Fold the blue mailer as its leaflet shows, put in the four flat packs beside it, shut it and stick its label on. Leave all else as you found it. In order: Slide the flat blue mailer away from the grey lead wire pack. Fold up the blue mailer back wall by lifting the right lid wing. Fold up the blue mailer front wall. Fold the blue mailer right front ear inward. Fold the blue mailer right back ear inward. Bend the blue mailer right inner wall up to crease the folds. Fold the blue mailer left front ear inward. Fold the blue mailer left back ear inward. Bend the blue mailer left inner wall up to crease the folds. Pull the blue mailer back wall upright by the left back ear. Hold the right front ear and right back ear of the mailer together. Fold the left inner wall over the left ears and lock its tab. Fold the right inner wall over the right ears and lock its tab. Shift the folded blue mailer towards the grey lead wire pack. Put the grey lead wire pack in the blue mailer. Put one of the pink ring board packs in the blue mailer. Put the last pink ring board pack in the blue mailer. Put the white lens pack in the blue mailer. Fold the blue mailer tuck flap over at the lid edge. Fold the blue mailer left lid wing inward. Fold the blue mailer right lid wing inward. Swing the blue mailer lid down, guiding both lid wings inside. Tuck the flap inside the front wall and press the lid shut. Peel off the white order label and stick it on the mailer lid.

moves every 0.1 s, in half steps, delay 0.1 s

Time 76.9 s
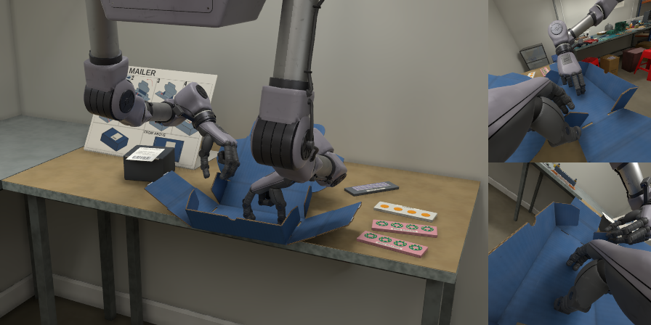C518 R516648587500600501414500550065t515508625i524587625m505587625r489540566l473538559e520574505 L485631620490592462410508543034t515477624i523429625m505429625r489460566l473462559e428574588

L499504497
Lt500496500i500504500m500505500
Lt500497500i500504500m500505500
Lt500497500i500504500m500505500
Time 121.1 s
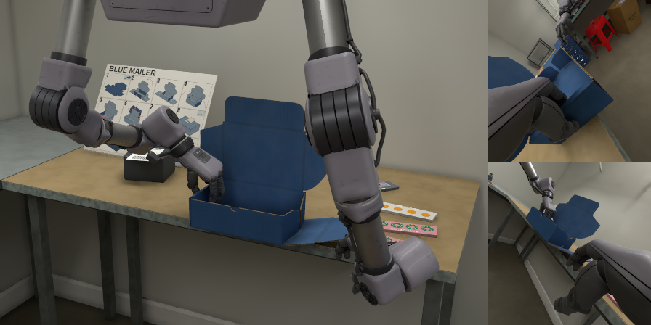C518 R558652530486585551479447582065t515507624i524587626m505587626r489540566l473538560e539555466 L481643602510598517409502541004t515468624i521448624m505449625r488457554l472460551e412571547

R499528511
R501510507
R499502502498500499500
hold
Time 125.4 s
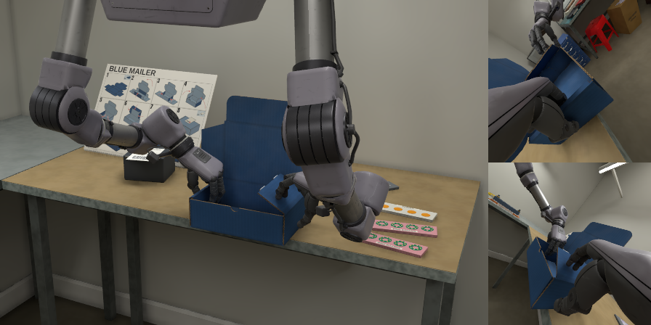C518 R530631566465581546451442565066t515506624i524587626m505587626r489540566l473538560e531562474 L481643602510598517409502541004t515468624i521448624m505449625r488457554l472460551e412571547

R486518549491454491500t501514500i499492500m500494499r500500498l500500498
R488516544484458478500t502526497i499486499m500488498r500500497
R495516540480460469500t502530494i499483498m500485497l500500497
R500516534486470466500t501526494m500487498r500500497
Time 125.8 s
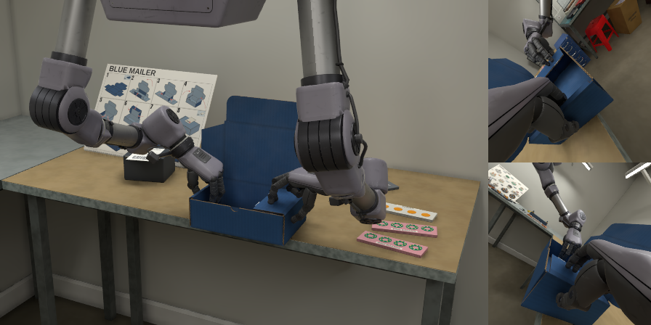C518 R527635575459587526426451546048t516517624i523578625m505580624r489540564l473538558e538570490 L481643602510598518409502541004t515468624i521448624m505449625r488457554l472460551e412571547

R501516532495478466500t499518496i500496499m500495499r500500497l500500498
R497514523500488466500t498510498i500503500m500502501l500500498
R496512521502498467500t497508499r500501498l500500498
R497512519503504468500i500501500l500501498
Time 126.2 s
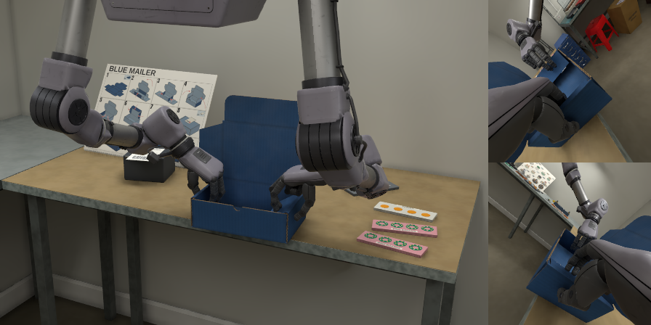C518 R529638579479596516411474537036t517523623i523573624m505574623r489540560l473538555e538572496 L481643602510598518409502541004t515469624i521449624m505450624r488457554l472460551e412571547

R500510513503504468500t497515497i500491499m500492499
R502508510505504469500t498515497i499490499m500491499
R502506510504504471500t499516497i499489499m500491499
R501510507500504475500t501518496i500491499m500493499
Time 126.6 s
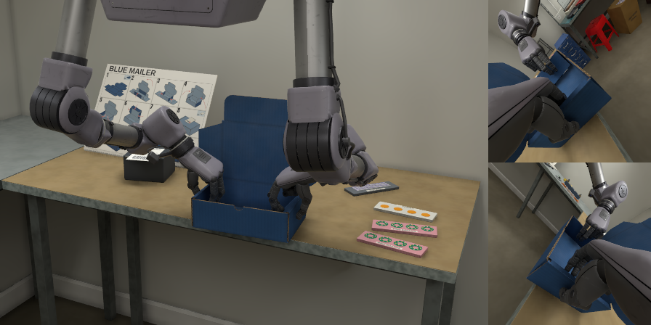C518 R530640581501598518408494539029t514526623i523570624m505570624r488541560l473539554e533571494 L481643602510598517409502541004t515469624i521449624m505450624r488457554l472460551e412571547

R502512510497504480500t501518496i500491499m500493499
R500510509499504488500t501519495i500492499m500494499
R496504507500502496500t501520494i500493499m500494499
R495502504t501521493i500492498m500494498r500501499
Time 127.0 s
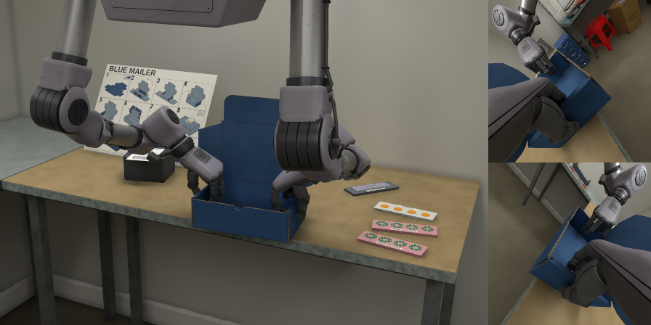C518 R531641581514598516409506541019t515530623i522563624m505564623r488541560l473539554e529571494 L481643602510598517409502541004t515469624i521449624m505450624r488457554l472460551e412571547

Rt502522492m500493498l500500499
Rt502523492i500492498r500501498l500501498
Rt501517495i500495499m500496499r500501498
R497504505t500510498i500499500m500499500r500501498l500501498
R500502513500496500500t500506499i501501501m500501501r500501498
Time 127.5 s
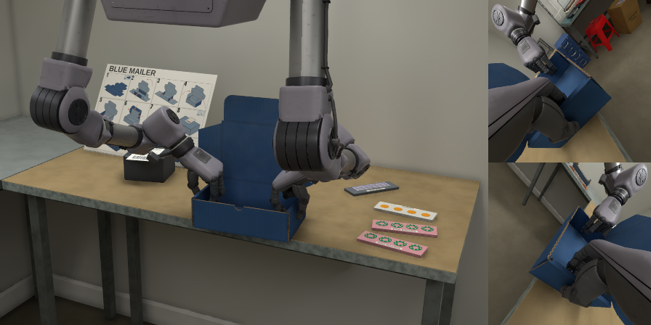C518 R531641581514598516409506541018t514530623i522563624m505563623r488542557l472540552e529571494 L481643602510598517409502541004t515469624i521449624m505450624r488457554l472460551e412571547

R502502522501492498500t500504499m500502501
R506500528501490498500t500502499i500501500m500503501r500499500
R508498524501490498500t500507498m500501500r500499502l500499502
R508496515499494497500t501520494i500493498m500494498r500499503
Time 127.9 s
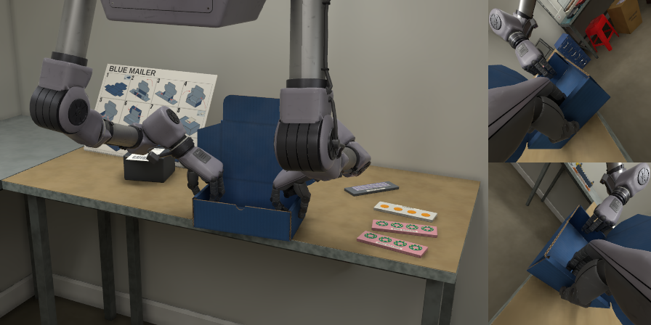C518 R532641585514598517407507536023t514527624i522565625m505566624r488543556l472540551e530573497 L481643603510598517409502541004t516468624i521448624m505450624r488457554l472460551e412571547

R506496505t503534487i499485496m500487495
R504496500503500504500t503534485i499483495m500485494r500500499
R505498498504498509500t504534485i499482494m500483493l500501499
R504500497506496514500t505535484i499482494m500483493
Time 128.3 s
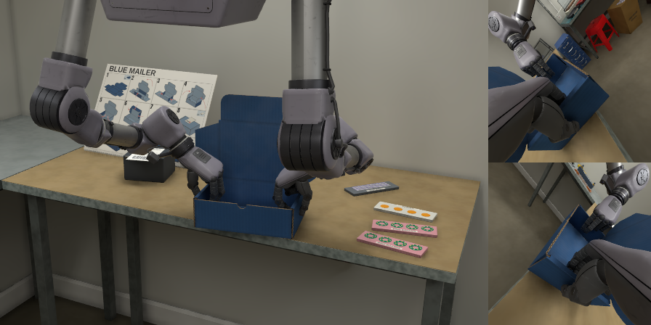C518 R533641586514598517406507534017t514532623i522564625m505564624r488542558l473539553e531573499 L481643603510598517409503540004t516468624i521448624m505450624r488457554l472460551e412571547

R504500500507496517500t505535483i499481493m500482492r500501499l500501498 L499514497
R505500498506496519500
R503500499508496520500
R501498498508496520500t505533483i499488495m500488495r500500499
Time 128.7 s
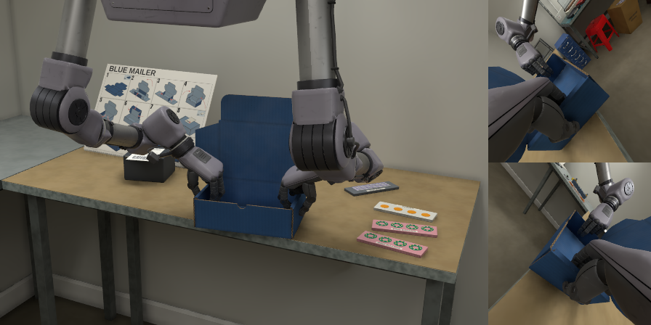C518 R535641586501598521405494531004t514538622i521556623m505557622r488543557l472540551e536573499 L481643603510598517409503540004t516468624i521448624m505450624r488457554l472460551e412571547

R503498499509496523500
R503500499509496523500m500488494
R503500499507498522500m500487493
R500500500504498513500i499487494
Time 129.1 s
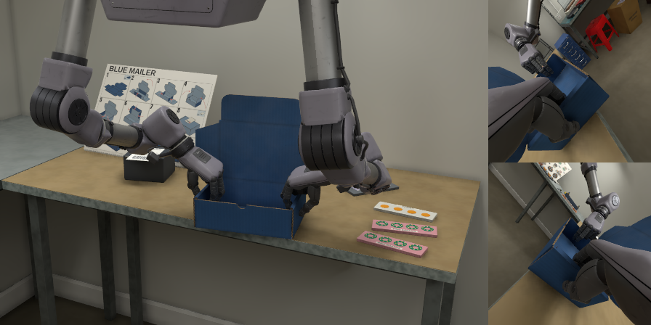C518 R535641585487596526406479528004t514539622i521557624m505558624r488544556l472540551e540573500 L481643603510598517409503540004t516468624i521448624m505450624r488457554l472460551e412571547

hold
hold
hold
R496500503497496494500t503525488i499490496m500489493
R495502504495492484500t503520491i500492497m500491495
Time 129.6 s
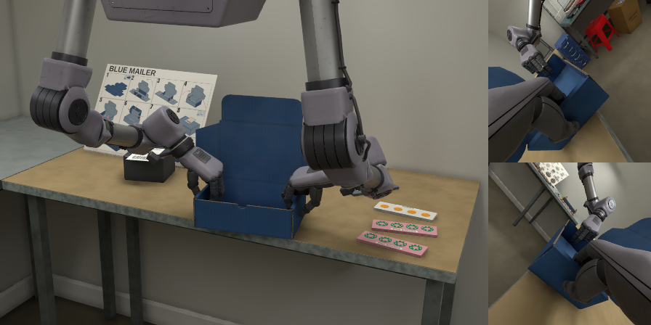C518 R535641585484595527407476527004t514539622i521557624m505558624r488544557l472540551e541573501 L481643603510598517409503541004t516468624i521448624m505450624r488457554l472460551e412571547

R493504505494494481500t502516494i500494498m500493496
R492508503493500478500t501514495i500495498m500494497
R492512503494504481500t501512496i500496499m500495498
R492516503496504487500t500511496i500496499m500496498
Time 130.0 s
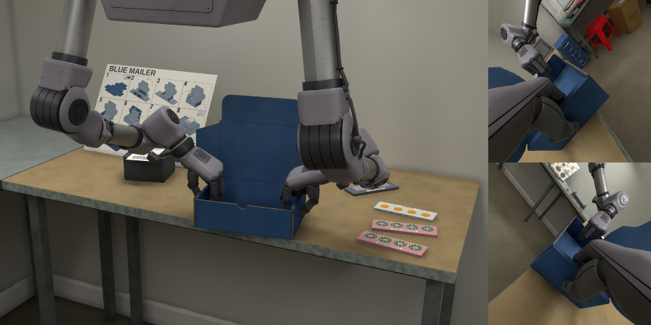C518 R535642586495597523403490524005t515538622i521557624m505558623r488543555l472540551e539573502 L481643603510598517409502541004t516468624i521448624m505450624r488457554l472460551e412571547

R495522502497502492500t500510497i500497499
R496526500t502511497i500496499m500497499
R496528500m500498499
R496530498t502511496
